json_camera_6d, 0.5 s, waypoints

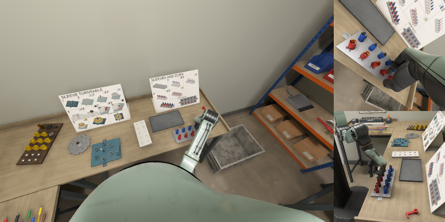R 244 140 904, 28 74 62, -26 -56 79, 9, tips 19 36 149, 21 76 151, 8 52 90, -13 48 80. Base. Head -17 52. Camera 884, 0 -62 -79
{"arm": {"position": [0.244, 0.140, 0.904], "rotation": [-0.923, 0.383, -0.034, -0.262, -0.559, 0.787], "gripper": 0.009, "thumb": [0.019, 0.036, 0.149], "index": [0.021, 0.076, 0.151], "middle": [0.008, 0.052, 0.090], "ring": [-0.013, 0.048, 0.080]}, "base": [0.000, 0.000, 0.000], "head": [-0.298, 0.908]}

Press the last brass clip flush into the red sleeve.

{"arm": {"position": [0.224, 0.125, 0.879], "rotation": [-0.998, 0.045, 0.035, -0.002, -0.639, 0.770], "gripper": 0.009, "thumb": [0.020, 0.036, 0.149], "index": [0.020, 0.077, 0.151], "middle": [0.008, 0.052, 0.090], "ring": [-0.013, 0.048, 0.079]}, "base": [0.000, 0.000, 0.000], "head": [-0.298, 0.908]}
